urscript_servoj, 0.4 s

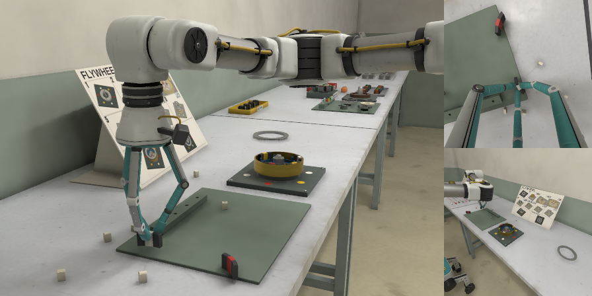R joints 89 19 -81 101 83 -97 39, 587 36 39, 0 1 -100, 75 66 0, 8, tips 0 -11 199, 10 5 199, -8 4 199. Torso joints 255. Base. Camera 207 598 356, 39 -88 -26, -91 -41 0
servoj([1.5530, 0.3284, -1.4140, 1.7545, 1.4536, -1.6997, 0.6834])
rq_move(243)
set_thumb([0.000, -0.011, 0.199])
set_index([0.010, 0.005, 0.199])
set_middle([-0.008, 0.004, 0.199])
set_torso([0.255])
set_base([0.000, 0.000, 0.0000])

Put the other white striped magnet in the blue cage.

servoj([1.5972, 0.3793, -1.3777, 1.7927, 1.5154, -1.7383, 0.5712])
rq_move(255)
set_thumb([0.000, -0.009, 0.197])
set_index([0.003, 0.002, 0.197])
set_middle([-0.002, 0.003, 0.197])
set_torso([0.257])
set_base([0.000, 0.000, 0.0001])
